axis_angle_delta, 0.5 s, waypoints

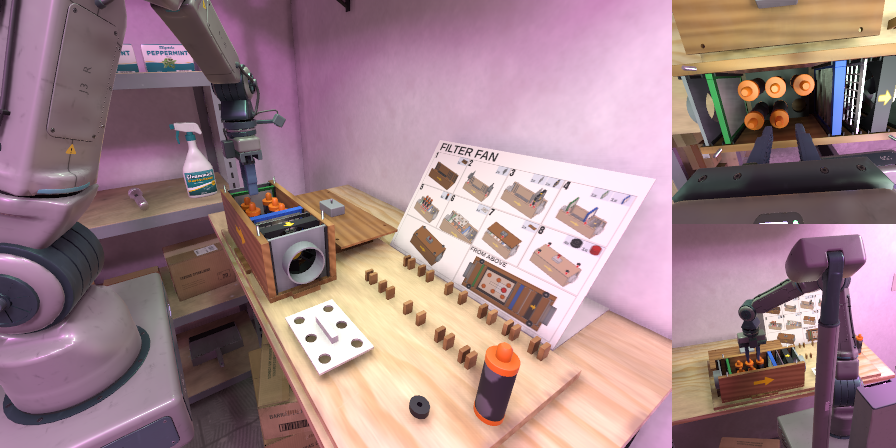R 400 248 191, 1 0 -100, -4 -100 0, 32. Base. Camera 210 -458 416, 46 78 -42, 85 -53 -4

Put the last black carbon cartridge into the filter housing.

position: 3.5 -19.9 1.5; rotation: 0.75 0.49 0.45 0.2
base: 0.0 0.0 0.0
